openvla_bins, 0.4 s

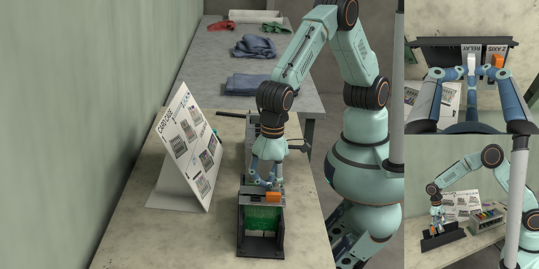R 179 134 1286, -1 90 43, -57 34 -74, 8, tips 0 -13 143, 9 8 143, -8 6 142. Base. Camera 1668, 1 -91 -42

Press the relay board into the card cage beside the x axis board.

128 120 125 128 128 128 79 128 128 128 128 127 128 128 128 129 128 128 128
